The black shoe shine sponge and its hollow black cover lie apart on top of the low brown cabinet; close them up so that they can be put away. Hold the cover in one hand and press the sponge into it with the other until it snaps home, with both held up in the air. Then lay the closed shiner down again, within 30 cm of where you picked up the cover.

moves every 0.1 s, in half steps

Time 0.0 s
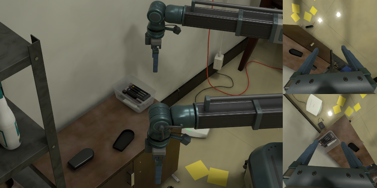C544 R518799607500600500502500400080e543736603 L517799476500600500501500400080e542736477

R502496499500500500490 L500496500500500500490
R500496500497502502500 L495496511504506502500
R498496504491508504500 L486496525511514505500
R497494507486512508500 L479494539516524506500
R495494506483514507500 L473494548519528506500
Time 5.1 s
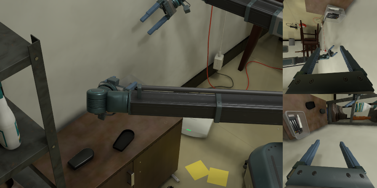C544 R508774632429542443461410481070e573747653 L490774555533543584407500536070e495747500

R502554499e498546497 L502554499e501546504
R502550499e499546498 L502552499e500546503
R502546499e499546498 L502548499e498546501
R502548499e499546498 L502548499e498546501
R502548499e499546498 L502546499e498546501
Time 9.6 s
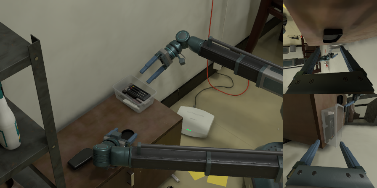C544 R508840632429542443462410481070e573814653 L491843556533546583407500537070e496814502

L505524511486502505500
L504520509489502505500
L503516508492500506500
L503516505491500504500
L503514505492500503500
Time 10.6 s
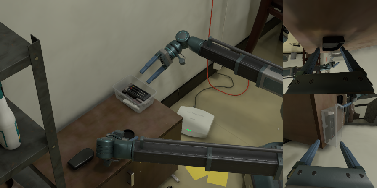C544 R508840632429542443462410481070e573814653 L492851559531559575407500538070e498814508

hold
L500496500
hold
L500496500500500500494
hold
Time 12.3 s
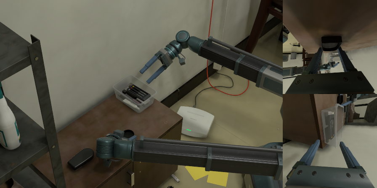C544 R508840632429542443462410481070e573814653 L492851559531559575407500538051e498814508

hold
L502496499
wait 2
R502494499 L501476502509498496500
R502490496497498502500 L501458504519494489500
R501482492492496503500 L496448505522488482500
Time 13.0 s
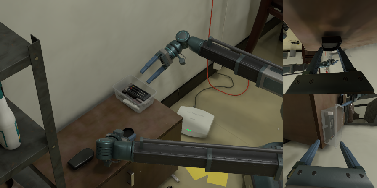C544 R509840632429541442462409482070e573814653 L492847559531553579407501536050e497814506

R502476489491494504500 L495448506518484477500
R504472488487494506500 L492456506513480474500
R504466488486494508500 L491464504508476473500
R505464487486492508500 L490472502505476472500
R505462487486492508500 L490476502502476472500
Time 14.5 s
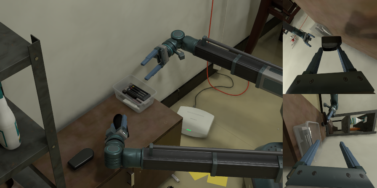C544 R507820618440510421479402504070e566814653 L483832562504529596427566483050e506814500

R475492451498492501500 L489486498505478472500
R473496448500492500500 L487486499505478472500
R473496448500492500500 L488486501506476474500
R473496448501492502500 L488484501508476473500
R473496451501494502500 L487484499508476473500
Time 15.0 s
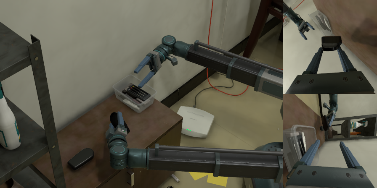C544 R500820605446509417479402503070e557814645 L480829562491525596451583474050e511814499

R473496451501494502500 L484484499510478473500
R475496454501492502500 L486482500510478473500
R475496454502492503500 L486482500510478473500
R476496456502492503500 L484482499512478475500
R478494454501492504500 L484482499513478474500
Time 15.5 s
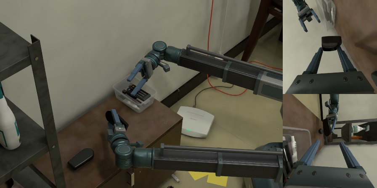C544 R494820593450509414481402500070e547814636 L476827562479520596475594475050e515814500

R476494456501494504500 L484482499513478474500
R475494454501494504500 L485482496514478475500
R477494453501494504500 L484482494516478474500
R474494450501494504500 L485482493517480476500
R474494445502494503500 L487482495517480476500
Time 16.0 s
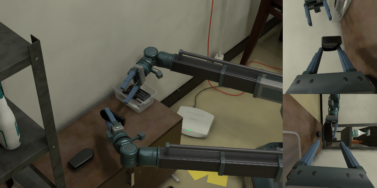C544 R487819580456508411485401498070e538814628 L471823561463514592505599487050e519814501

R472496436502494503500 L487482492517480476500
R474496435 L490484492515484480500
R475496437501500502500 L493488493511490488500
R484496460501500502500 L498492497505494494500
R493496483
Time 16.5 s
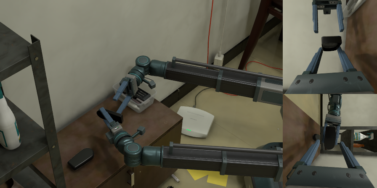C544 R480819565458508410487401497070e531814616 L469821560454511588521598499050e523814502

hold
hold
hold
R496496488500502500500 L499496506
R489496478500504500489 L500496510
R488498472500504500500 L501494509502502499500
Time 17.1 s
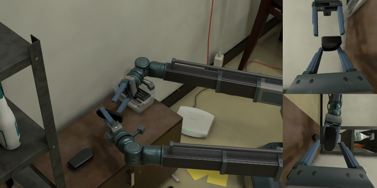C544 R479819562457508410487401497070e530814613 L468821561454511588521598499050e523814503

R489498474500504500486
R489498474501504502500 L501494502500502500500
R491496477 L500494500500502500500
R495496486500502500500
hold
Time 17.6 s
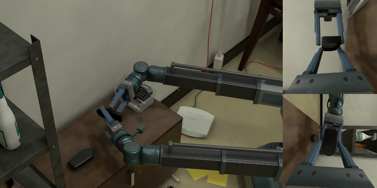C544 R476820557455509411487401497056e529814607 L469820561455510589522598500050e522814503

hold
R502496499500500500492
hold
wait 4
L502496499500500500520
hold
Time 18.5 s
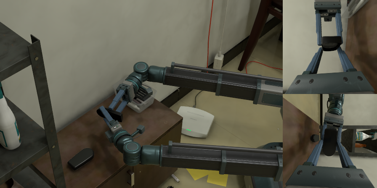C544 R476820556455509411487401497048e530814607 L469820561455510589522598500050e522814503

hold
hold
hold
hold
hold
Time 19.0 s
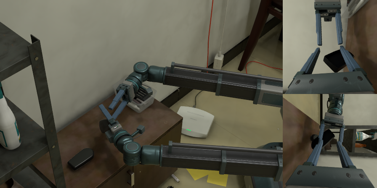C544 R476820557455509411487401497048e530814607 L469821561455510589522598500070e522814502

hold
hold
hold
hold
hold
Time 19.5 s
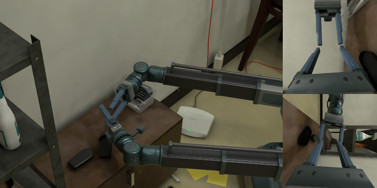C544 R476820557455509411487401497048e530814607 L469821561455510589522598500070e522814502

hold
hold
R497508500505500497522 L498500494494504509500
R493522497511500495500 L496504488487508516500
R488532496514502492500 L496508483483512524500
R488532496516502491500 L496508483481514528500
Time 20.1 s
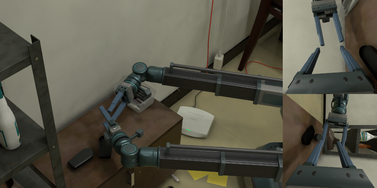C544 R475824556454516412483402491052e528814607 L468822559459513590511599492070e519814500

R489530498513502491500 L496508483481514528500
R488526501511502492500 L498508484482514527500
R490522502511502495500 L500506486484514529500
R490520502511504495500 L500506486485516530500
R490518502509504496500 L501506487485516530500
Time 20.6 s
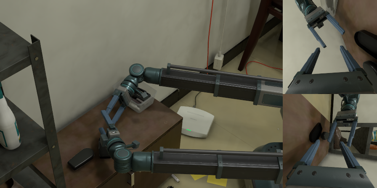C544 R472832556454528416477405481070e525814605 L467825555467517593483596476070e513814495

R491514504507504495500 L502506489485516530500
R490510507505504497500 L504506492485516530500
R490508507505504497500 L503506490486516529500
R489506505505504497500 L503504490486516529500
R489504505 L504504492487516531500
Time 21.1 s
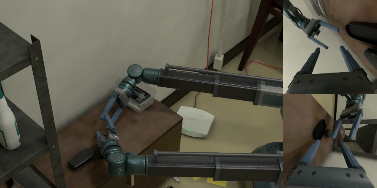C544 R469836558452534419473407477070e524814604 L468827553475521594454584469070e509814492

R492502506503504498500 L505504494487516531500
R492502506 L505506494487516531500
R492500506502504499500 L504506492487518531500
R490498507502504499500 L505506494489518530500
R490498507 L504506495489516530500
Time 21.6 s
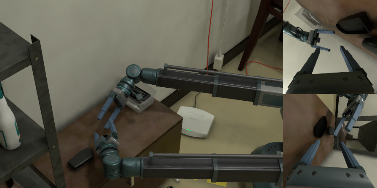C544 R466837559450536421470408476070e522814605 L469830551483525595429564470070e505814490

R489498505502504499500 L505508497489516532500
R489498505 L505508494489518532500
R491496504500504500500 L505508494489518530500
R490496507500504500500 L503510493489518530500
R489498505502504499500 L505512494489518530500
